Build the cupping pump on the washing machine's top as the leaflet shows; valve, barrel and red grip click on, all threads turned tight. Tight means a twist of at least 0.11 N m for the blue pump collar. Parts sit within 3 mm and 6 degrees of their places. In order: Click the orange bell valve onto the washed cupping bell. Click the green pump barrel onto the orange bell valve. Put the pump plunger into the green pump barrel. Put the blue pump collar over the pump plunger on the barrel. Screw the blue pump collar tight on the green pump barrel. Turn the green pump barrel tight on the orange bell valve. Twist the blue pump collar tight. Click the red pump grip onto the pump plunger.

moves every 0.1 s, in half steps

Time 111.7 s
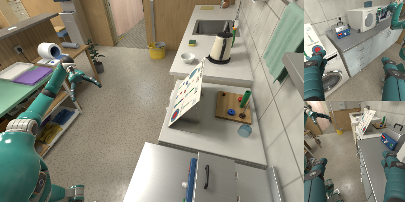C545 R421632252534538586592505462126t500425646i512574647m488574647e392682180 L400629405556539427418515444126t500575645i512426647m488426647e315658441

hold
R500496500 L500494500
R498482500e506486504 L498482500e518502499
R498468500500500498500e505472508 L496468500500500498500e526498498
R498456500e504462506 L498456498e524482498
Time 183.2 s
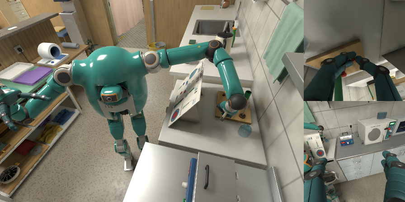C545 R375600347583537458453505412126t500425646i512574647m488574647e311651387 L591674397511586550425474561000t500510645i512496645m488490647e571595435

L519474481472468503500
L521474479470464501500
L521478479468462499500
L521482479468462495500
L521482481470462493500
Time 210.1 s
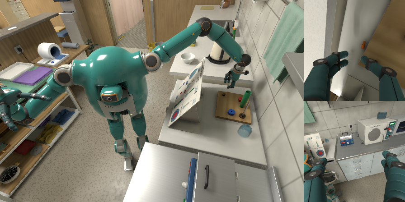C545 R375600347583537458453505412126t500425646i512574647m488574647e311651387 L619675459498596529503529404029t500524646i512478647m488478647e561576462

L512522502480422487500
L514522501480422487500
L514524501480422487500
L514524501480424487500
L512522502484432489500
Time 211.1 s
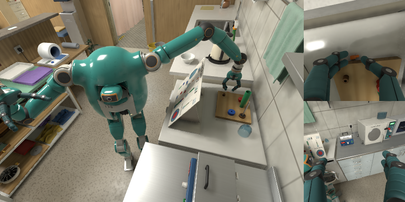C545 R375600347583537458453505412126t500425646i512574647m488574647e311651387 L624685459500600500587500450029t500524646i512478647m488478647e564581460

L500500500500500500500
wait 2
L500504498
L500508498500498500500
L498512498
L498512498
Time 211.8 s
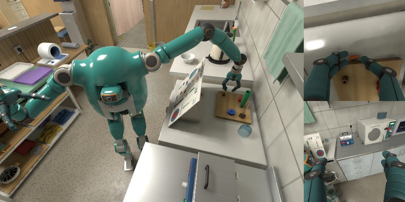C545 R375600347583537458453505412126t500425646i512574647m488574647e311651387 L624686459500600500587500451029t500524646i512478647m488478647e565582459

L500510498
L500510500
L500510500
L500512498
L500512498
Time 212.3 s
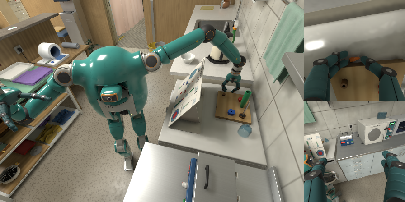C545 R375600347583537458453505412126t500425646i512574647m488574647e311651387 L624689458500600500587500451029t500524646i512478647m488478647e566584458

L500510500
L500506502
L500500500
hold
hold
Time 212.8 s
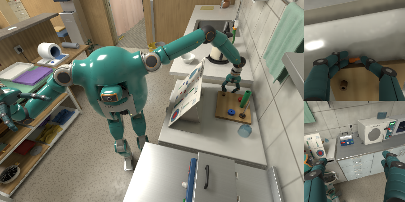C545 R375600347583537458453505412126t500425646i512574647m488574647e311651387 L624690458500600500587500451029t500524646i512478647m488478647e566584457

hold
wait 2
L500500502t500495500i500504500m500503500
Lt500494500i500505500m500505500
Lt500494500i500505500
Lt500494500i500506500m500505500
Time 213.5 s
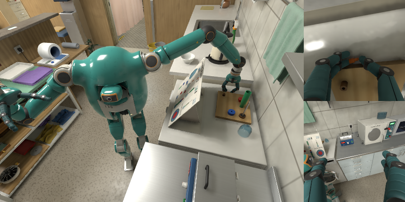C545 R375600347583537458453505412126t500425646i512574647m488574647e311651387 L624690459500600500587500451020t500519646i512482647m488481647e566584457

Lt500499499i500506500m500500499
L500500500i500506500
Li500506500
Li500506500
Li500506500m500500501
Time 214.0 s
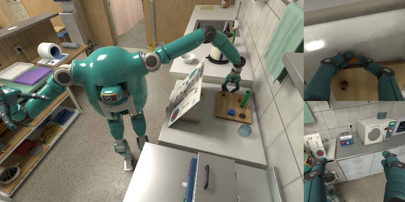C545 R375600347583537458453505412126t500425646i512574647m488574647e311651387 L624690459500600500587500451016t500519645i512491647m488480646e566584457

Li500506500
Lt500497499i500502499m500502500
Lt500493498i500503498m500505498
Lt500491497i500503497m500507497
hold
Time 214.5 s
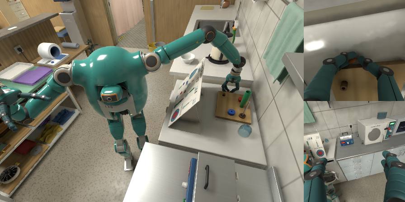C545 R375600347583537458453505412126t500425646i512574647m488574647e311651387 L624690459500600500587500451010t500516645i512497645m488479646e566584457

Li500503499m500508498
Lm500509498
hold
L500500504500504500500
L500500506500508500500
L502500510500514500500
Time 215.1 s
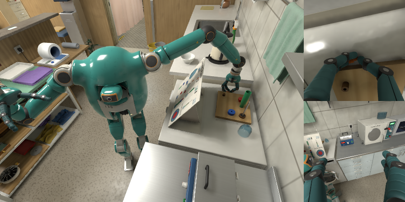C545 R375600347583537458453505412126t500425646i512574647m488574647e311651387 L624690460500600500585500447009t500516644i512499644m488479647e566584457

L503498514500522500500
L500498512500528500500
L500500510500534500500
L500500506500538500500
L500500502500538500500
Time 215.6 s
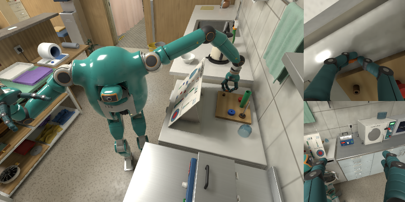C545 R375600347583537458453505412126t500425646i512574647m488574647e311651387 L624690462500600500565500424009t500516644i512499644m488479647e566585458

L500500502500538500500
L500500502500538500500
L500500500500536500500
L500500500500536500500
L500500502500538500500
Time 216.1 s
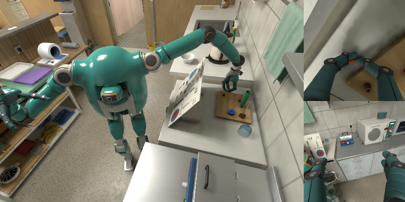C545 R375600347583537458453505412126t500425646i512574647m488574647e311651387 L624690462500600500534500406009t500516644i512499644m488479647e566585458

L498500502500538500500
L498500500500538500500e500498498
L500500500500538500500
L500500500502538500500
L498500502502536500500
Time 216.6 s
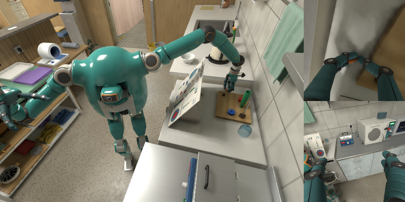C545 R375600347583537458453505412126t500425646i512574647m488574647e311651387 L624690463500600500497500400009t500516644i512499644m488479647e566585458

L498500502500536500500t500495499i500499500
L500500502500536500500t500498500i500497501m500506498
L500500500500534500500t500499500
L498502500500528500500
L498502500500520500500t500497499m500504499
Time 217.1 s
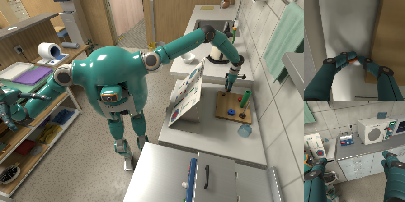C545 R375600347583537458453505412126t500425646i512574647m488574647e311651387 L624690463500600500467500406012t500518646i512497645m488480646e566584459

L500500500500512500500
L500500500500506500500
hold
L500500500
hold
Lt500497499m500503499
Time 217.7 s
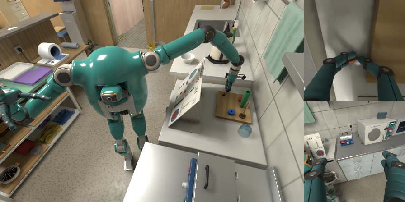C545 R375600347583537458453505412126t500425646i512574647m488574647e311651387 L624690463500600500463500407012t500517645i512496645m488480646e566584459

Lt500499500m500501500
Lt500501500i500499500m500499500
Lt500502500i500497500m500498500
Lt500504500i500496500m500497500
Lt500505500i500495500m500496500
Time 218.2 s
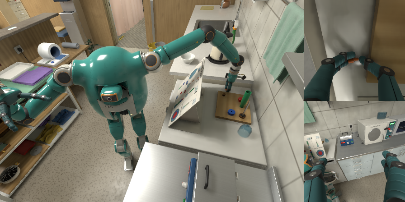C545 R375600347583537458453505412126t500425646i512574647m488574647e311651387 L624690463500600500463500407017t500520646i512494645m488477647e566584459

Li500486501
Lt500504500i500486501m500499500
Lt500504500i500489501m500503500
Li500494501
Lt500504501
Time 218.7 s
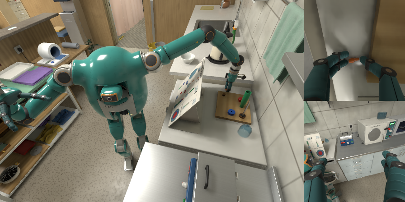C545 R375600347583537458453505412126t500425646i512574647m488574647e311651387 L624690463500600500463500407026t500522645i512479646m488478647e566584459

L500500498t500505501
L500500500
hold
L500498498t500504501
L500496498
L500492498500498500500
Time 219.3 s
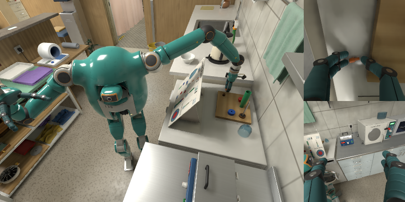C545 R375600347583537458453505412126t500425646i512574647m488574647e311651387 L624690463500600500463500407028t500524645i512478647m488478647e566584459

L500486500500490500500e496490498
L500482502500478500500
L500486504500462500500t500501500
L500492504498448500500t500497500
L498496504500442500500
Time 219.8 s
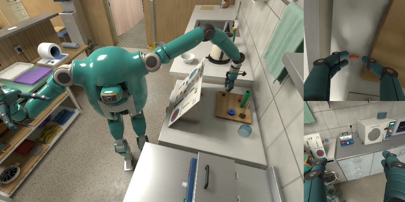C545 R375600347583537458453505412126t500425646i512574647m488574647e311651387 L624686464500600499491499400030t500526646i512478647m488478647e565582459

L498498502500442500500
L498500504500444500500
L498500504500444500500
L500500504500442500500
L500502504498444500500
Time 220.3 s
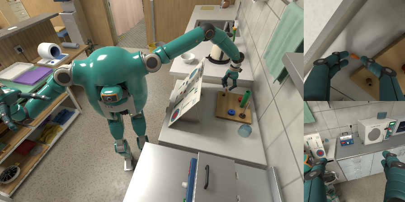C545 R375600347583537458453505412126t500425646i512574647m488574647e311651387 L623686465500600500544500410028t500523646i512478647m488478647e565581458

L500504504498444500500
L500506506500444500500
L500508506500448500500
L500506504500456500500
L500504504500470500500
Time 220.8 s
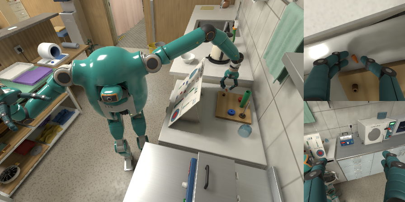C545 R375600347583537458453505412126t500425646i512574647m488574647e311651387 L623688466500600500582500443028t500523646i512478647m488478647e565582457

L500504502500482500500
L498502500500492500500
L500500500500498500500
hold
hold
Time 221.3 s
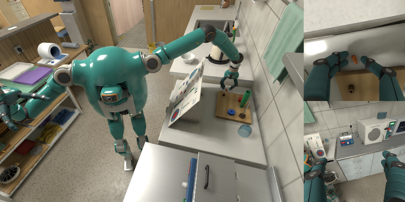C545 R375600347583537458453505412126t500425646i512574647m488574647e311651387 L623688466500600500587500450028t500523646i512478647m488478647e566583456

L498502500t500495500i500504500m500504500
L498504500500504500500t500494500i500505500m500505500
L500506502500508500500i500505500m500505500
L502506502500508500500t500496498i500503499m500503499
L502506502t500499500i500501500m500501500
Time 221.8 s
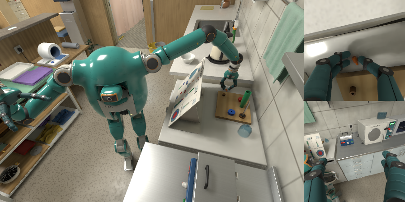C545 R375600347583537458453505412126t500425646i512574647m488574647e311651387 L623689467500600500584500446017t500517646i512483646m488483647e566584456

L500504500500502500500i500501500m500501500
L500504500
hold
L500504500
hold
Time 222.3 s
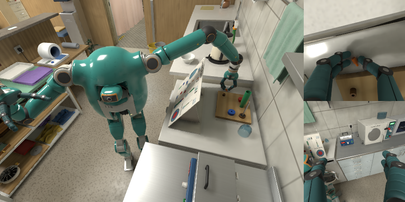C545 R375600347583537458453505412126t500425646i512574647m488574647e311651387 L623690467500600500584500445016t500517646i512484646m488484647e566584456

L500504500
hold
L500500500
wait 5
Lt500497500i500502500m500502500
L498500500t500494500i500505500m500505500
hold
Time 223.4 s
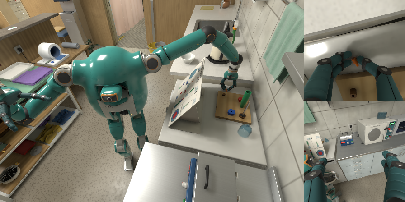C545 R375600347583537458453505412126t500425646i512574647m488574647e311651387 L623690467500600500584500445009t500514646i512487646m488487647e566584456

Lt500494500i500505500m500505500
Lt500494500i500505500m500505500
Lt500499500i500505500m500501500
Lt500500499i500505500m500500499
Lt500496499i500501500m500503499
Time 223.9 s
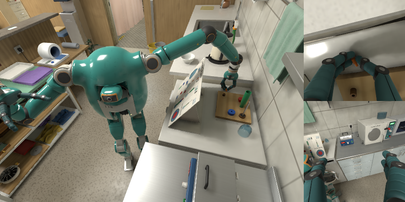C545 R375600347583537458453505412126t500425646i512574647m488574647e311651387 L623690467500600500584500445003t500511646i512494647m488488647e566584456

Lt500492497i500502498m500506498
Lt500489496i500503498m500508498
Li500504498m500510497
Lm500510496
hold
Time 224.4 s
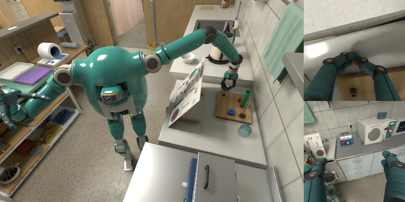C545 R375600347583537458453505412126t500425646i512574647m488574647e311651387 L623690467500600500584500445000t500508645i512497645m488488647e566584456

hold
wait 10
L500500500
L500498500
L500496500
L500492500
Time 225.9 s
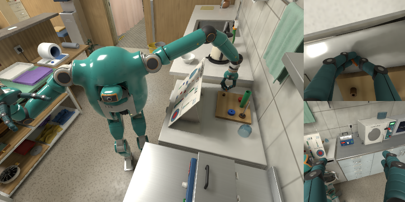C545 R375600347583537458453505412126t500425646i512574647m488574647e311651387 L623690467500600500584500445000t500508645i512497645m488488647e566584456

L500488500
L500482500502500500500
L498474498510502498500
L496470494518506495500
L494470488524508495500
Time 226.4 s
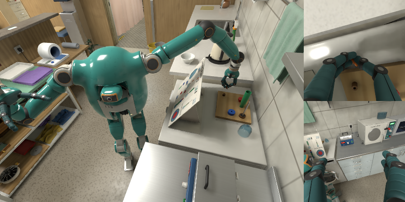C545 R375600347583537458453505412126t500425646i512574647m488574647e311651387 L622683466502600509582503443000t500508645i512497645m488488647e564579457

L493472484528508493500
L491476480530508493500
L491478480530508493500
L491480482528508493500
L491484484524508493500
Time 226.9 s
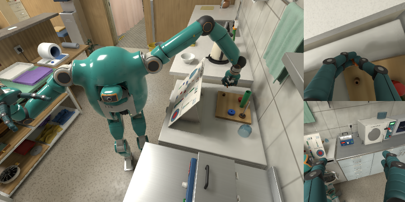C545 R375600347583537458453505412126t500425646i512574647m488574647e311651387 L620677462511593535578514439000t500508645i512497645m488488647e561571453

L496492488516504495500t500493497m500511495
L498496494510502498500
L498498498
hold
hold
hold
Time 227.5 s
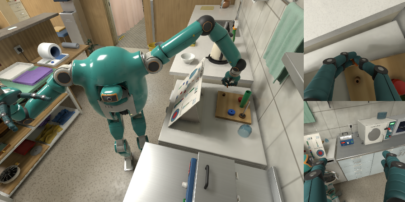C545 R375600347583537458453505412126t500425646i512574647m488574647e311651387 L620676461513590541577517438000t500508646i512497645m488489647e560571451

Le500502508
Le501504516
Le501506520
Le501508522
Le501508522
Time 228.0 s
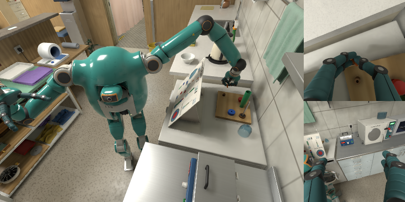C545 R375600347583537458453505412126t500425646i512574647m488574647e311651387 L620676461513590541577517438000t500508646i512497645m488489647e560572455

Le501508522
Le501508522
L500502500e501510520
Le501510520
Le501510520
